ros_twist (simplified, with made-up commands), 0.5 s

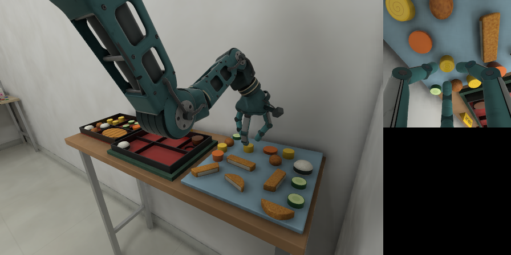R 530 -29 58, 4 10 -99, -60 80 5, 37, tips 0 -27 153, 23 13 152, -23 13 152. Base. Camera -25 -260 345, 71 60 -38, 61 -78 -9

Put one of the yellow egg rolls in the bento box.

twist: {linear: {x: 0.000, y: 0.000, z: -0.056}, angular: {x: 0.00, y: 0.00, z: 0.00}}
gripper: {position: 0.037}
thumb: {thumb_x: 0.000, thumb_y: 0.000, thumb_z: 0.000}
index: {index_x: 0.000, index_y: 0.000, index_z: 0.000}
middle: {middle_x: 0.000, middle_y: 0.000, middle_z: 0.000}
cmd_vel: {linear: {x: 0.000, y: 0.000}, angular: {z: 0.000}}
